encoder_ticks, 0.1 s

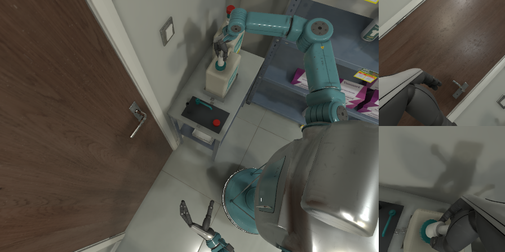R joints 128 74 -121 83 89 -74 47, 490 -515 323, -23 27 -94, 75 -56 -34, 16, tips 13 25 124, 15 68 125, 7 44 63. L joints -20 48 -20 124 47 21 69, 377 160 261, 35 -93 7, -92 -36 -12, 96, tips 15 12 123, 21 -106 124, 4 -106 125. Torso joints 302. Base. Camera 362 143 1131, 18 -31 -93, -94 -35 -6
3501,2889,667,2990,3060,1205,2580,16,13,25,124,15,68,125,7,44,63,1825,2597,1820,3460,2577,2283,2835,96,15,12,123,21,-106,124,4,-106,125,302,0,0,2048

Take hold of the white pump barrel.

3496,2878,673,3028,2989,1120,2966,2,18,46,118,18,47,119,7,45,62,1825,2597,1820,3460,2577,2283,2835,96,15,12,123,21,-106,124,4,-106,125,302,0,0,2048
